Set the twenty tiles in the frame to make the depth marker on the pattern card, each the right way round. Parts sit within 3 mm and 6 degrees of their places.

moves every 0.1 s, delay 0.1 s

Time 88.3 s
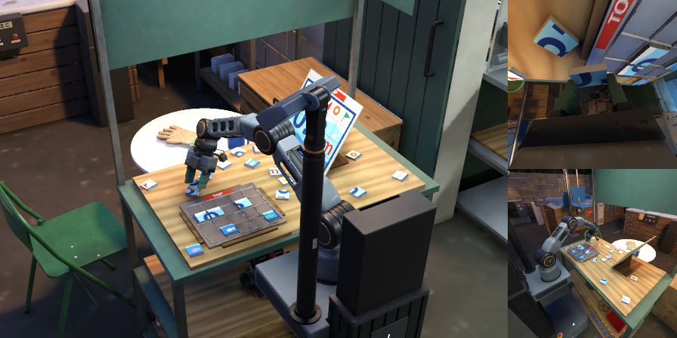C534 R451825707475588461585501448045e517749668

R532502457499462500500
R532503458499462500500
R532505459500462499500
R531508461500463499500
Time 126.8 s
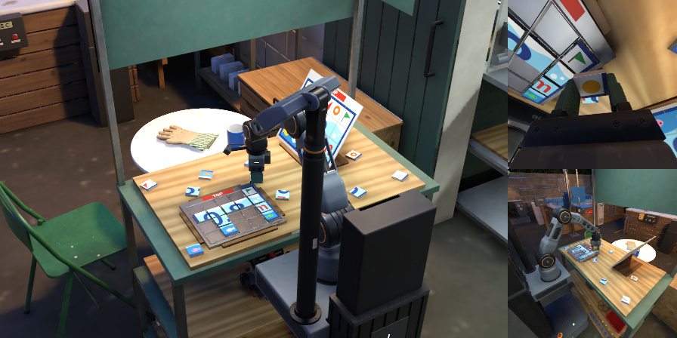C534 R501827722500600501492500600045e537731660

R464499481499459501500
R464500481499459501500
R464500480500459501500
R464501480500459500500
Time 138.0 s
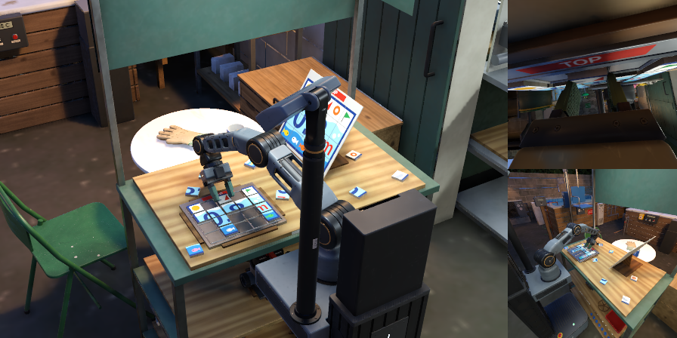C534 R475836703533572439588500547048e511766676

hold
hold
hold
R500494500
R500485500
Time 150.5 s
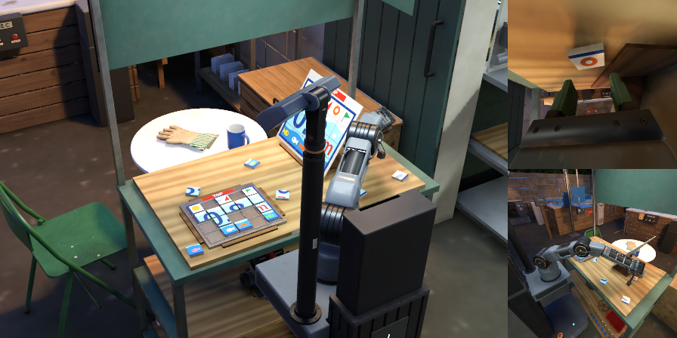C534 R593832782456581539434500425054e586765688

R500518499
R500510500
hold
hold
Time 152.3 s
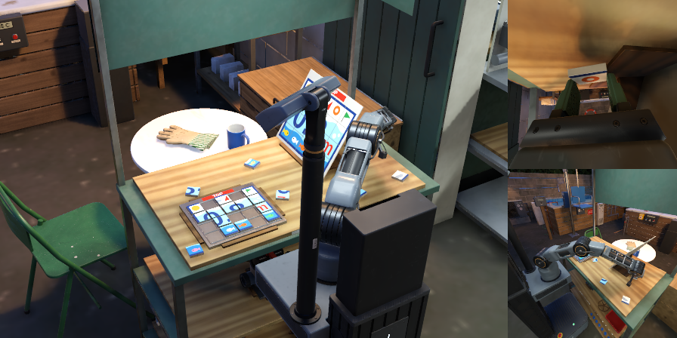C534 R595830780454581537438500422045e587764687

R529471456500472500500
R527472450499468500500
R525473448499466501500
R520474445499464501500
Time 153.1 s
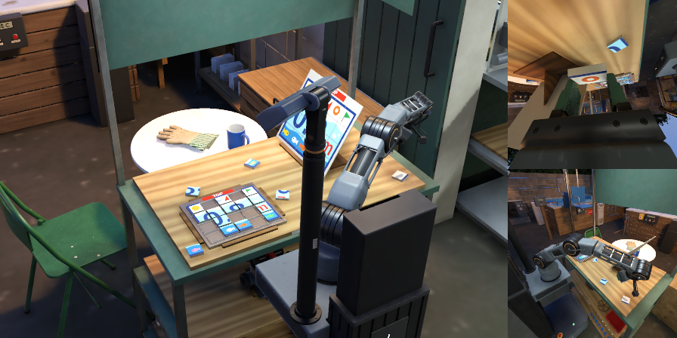C534 R613808740443581487523501403045e595753676

R459495463499470500500
R449501473499475500500
R445505480499480500500
R443508486500483500500
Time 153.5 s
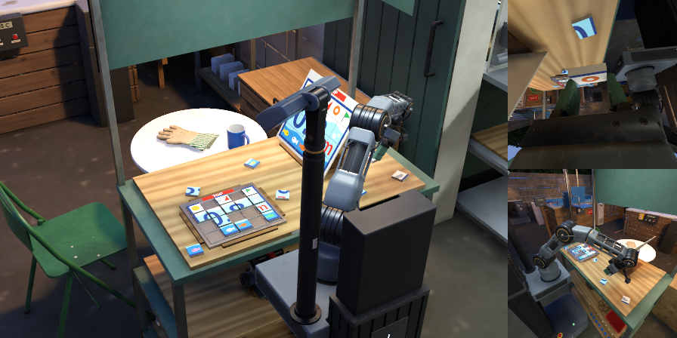C534 R597805723454581463562500422045e584739669

R442510489500485501500
R441511492500487501500
R441511494500488500500
R441511495500487500500
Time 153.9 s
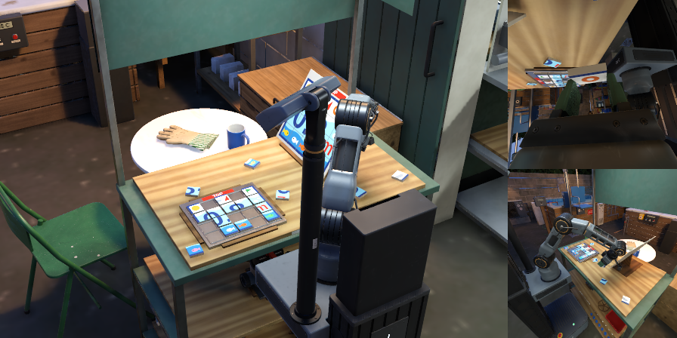C534 R573809718463581454578500438045e572733667

R441512496500487500500
R441513497500486501500
R442512497500486501500
R442512497500484500500
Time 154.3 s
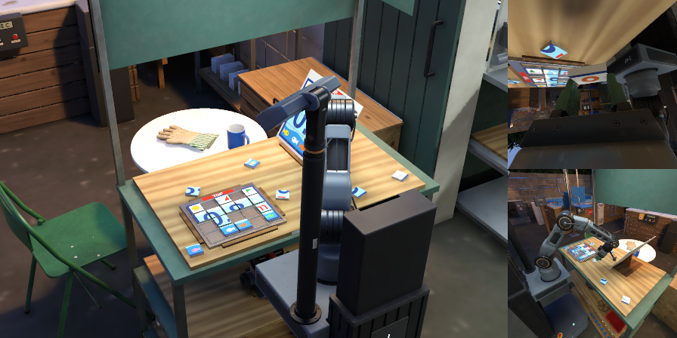C534 R548814716473581448589500454045e560733668

R442512497500482500500
R442512496500480501500
R443512496500478501500
R443512495500475500500
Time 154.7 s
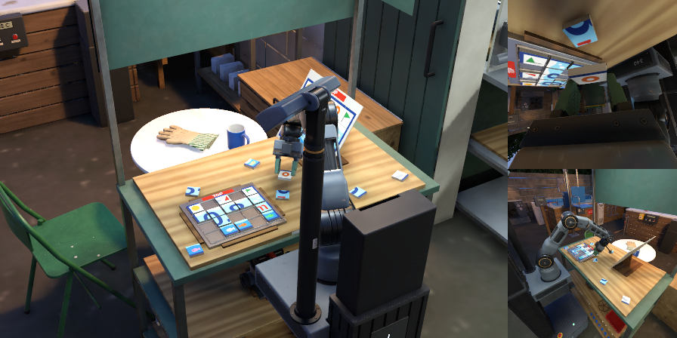C534 R524819715487581442598500478045e547737672

R443512494500472500500
R445513493500470501500
R448515492500469501500
R458517491500474500500
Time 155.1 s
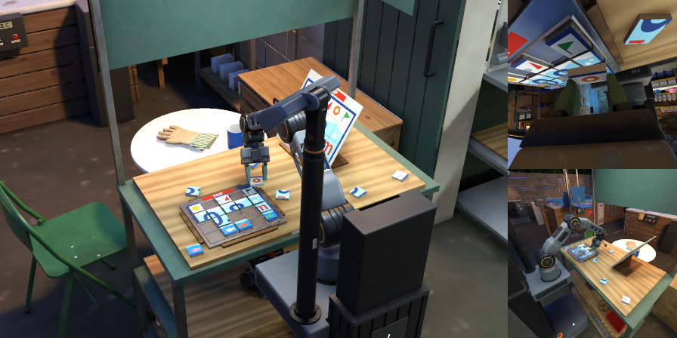C534 R497825712514581443597500524045e526749675

R470517491500481500500
R485511494500490501500
hold
hold
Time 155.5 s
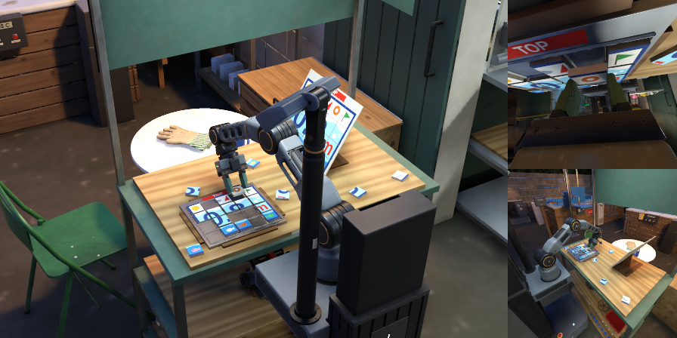C534 R487831709527581448589500546045e519754674

hold
R501504501
R502508501
R502510500
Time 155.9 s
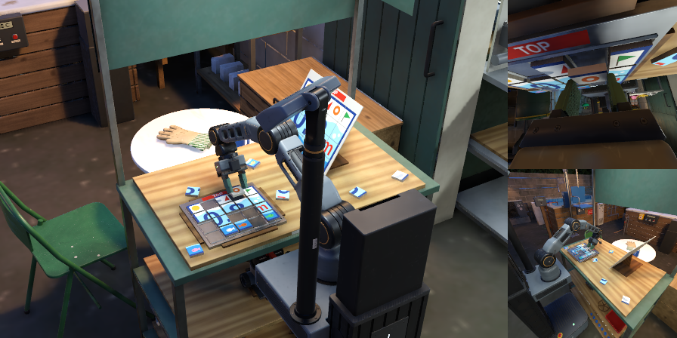C534 R487831709527581448589500546045e519754674

R501507500
R500504500
hold
hold
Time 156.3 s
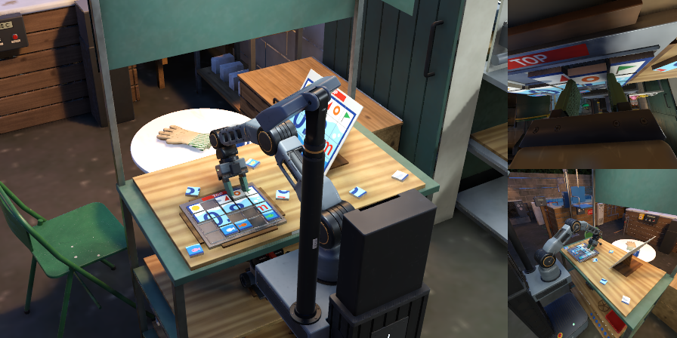C534 R487835709527581448589500546045e519755675

hold
R500499500500499500517
hold
hold
R500500500
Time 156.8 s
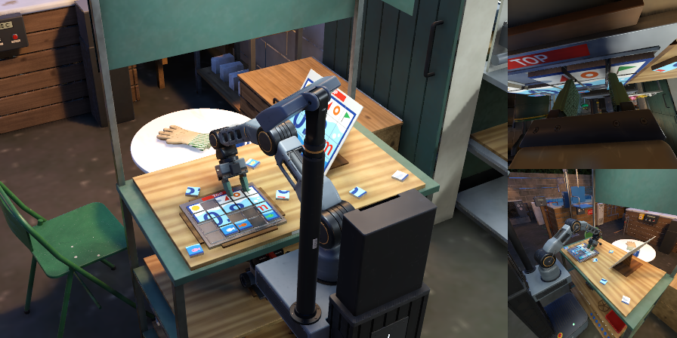C534 R487835709527581448588500547054e519755675

hold
hold
R500495500
R500486500
R502480510504506501500
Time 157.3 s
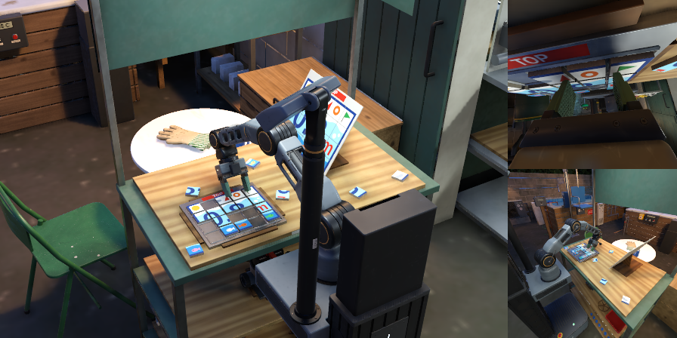C534 R487833709527581448588500547062e519754674

R505480528509516503500
R508486546514526505500
R510493558518532505500
R511500564520534502500
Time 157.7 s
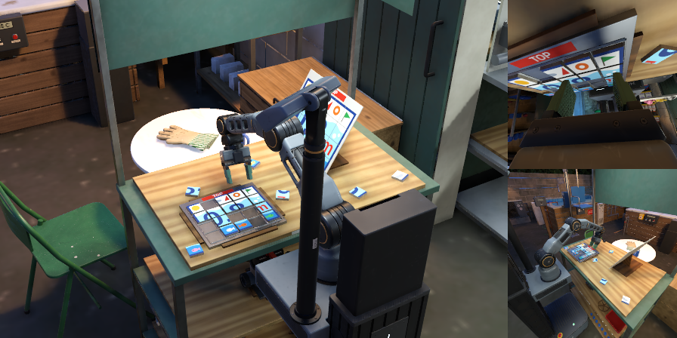C534 R489826720514587453596500527062e525752676

R512504566521535500500
R513508566521535497500
R514511565521535495500
R512517557518530494500
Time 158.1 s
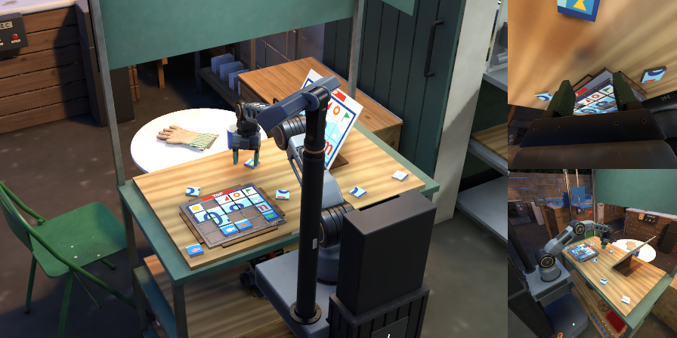C534 R494827747496598479597499477062e531757683

R510522543513522494500
R506520525508513496500
R502511511504506498500
hold
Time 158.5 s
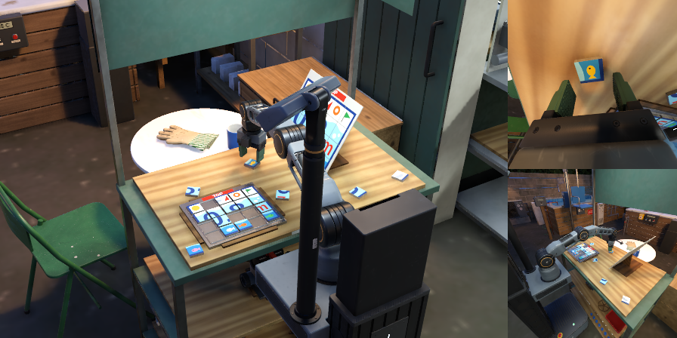C534 R498835765499600498584500446062e531769689

hold
hold
hold
R501510500
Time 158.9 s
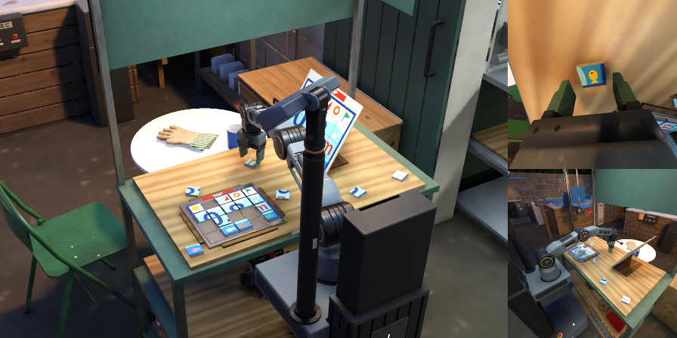C534 R498835766500600500583500445062e531769689

R501519500
R501519500500501500500
R500511500
hold
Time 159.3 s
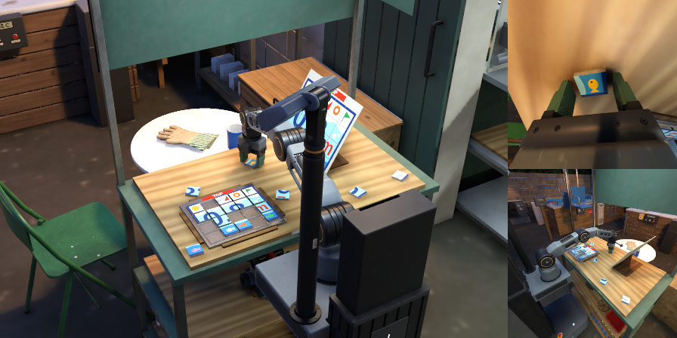C534 R499841766500600500583500444062e531771690

hold
R500500500
hold
R500500500500500500474
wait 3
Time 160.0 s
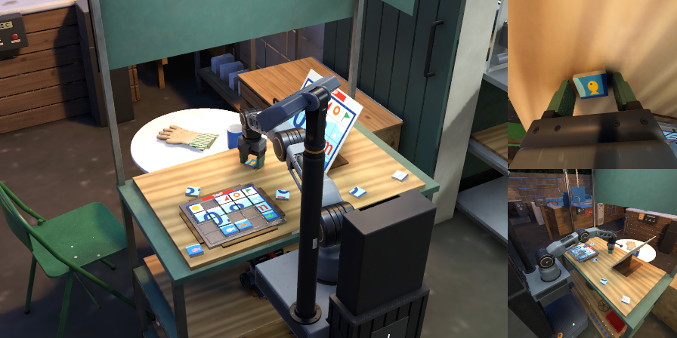C534 R499842766500600500583500444062e531772690

hold
hold
hold
hold
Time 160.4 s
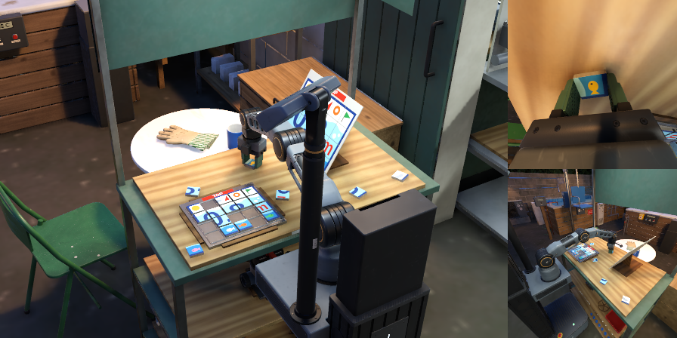C534 R499842766500600500583500444045e531772690

R500498500
R500486500
R499474498
R497473488500501500500
R494480477500503500500
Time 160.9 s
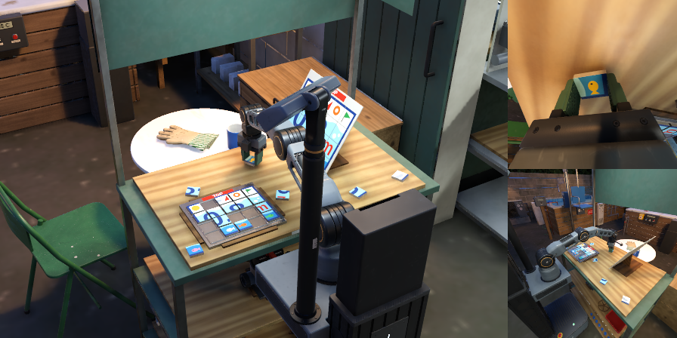C534 R498835765500600500583500444045e531766688

R490485467500504500500
R488488459500505500500
R487491452500506500500
R486492447499507500500
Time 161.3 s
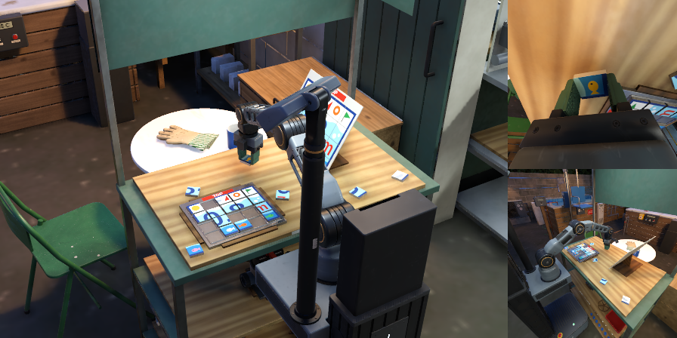C534 R495830753500600501580501440045e531753680

R485494444499508500500
R484495442499508500500
R484496442500508499500
R484497442500508499500
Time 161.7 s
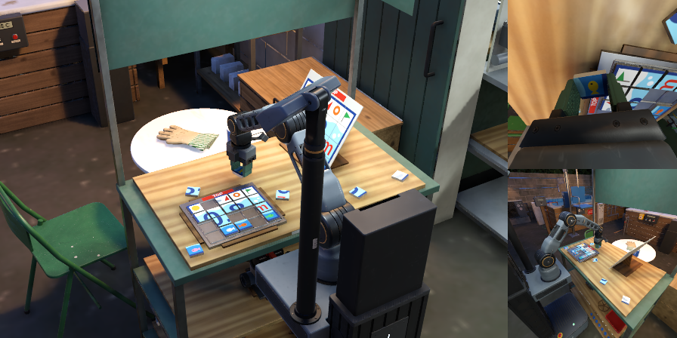C534 R488827730500600500573501431045e530739666

R484499442499508500500
R484500442499508500500
R484501442499508500500
R484502442500508500500
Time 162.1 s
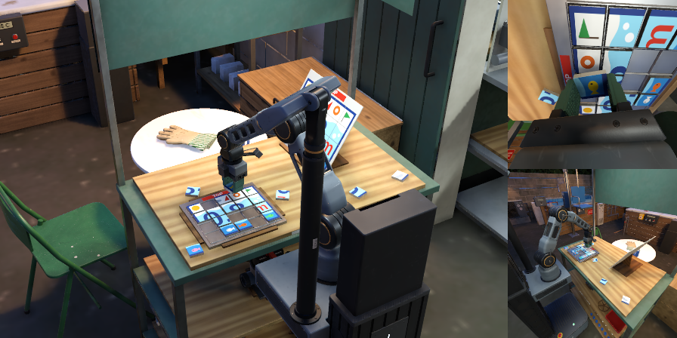C534 R482827705500600501564500423045e530730653

R484503442500507500500
R483504442499507500500
R483507443499508500500
R484509445500508500500
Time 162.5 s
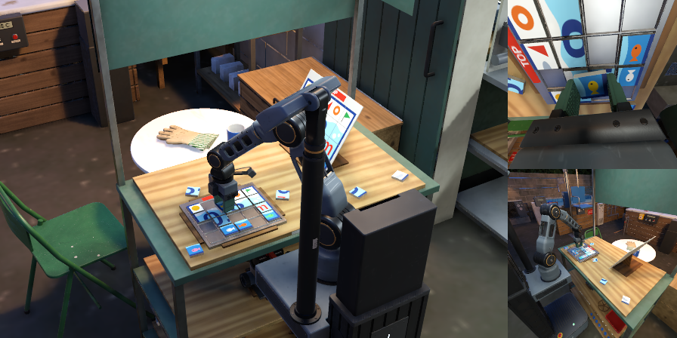C534 R475828680500600501555500417045e530726642

R486513455500506501500
R490514467499504501500
R495510483499502500500
R498504495
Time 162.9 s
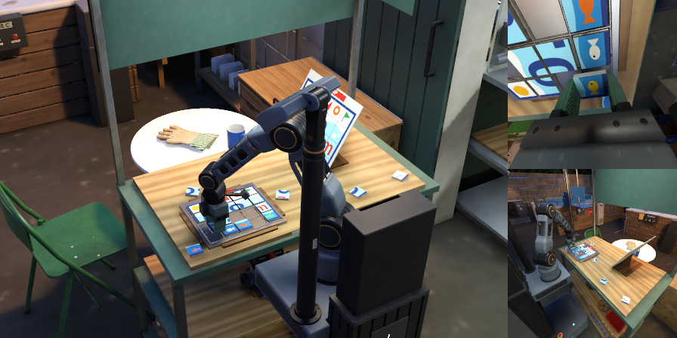C534 R469833661500600500547500412045e527726635

hold
hold
R499506500
R499512499500501500500
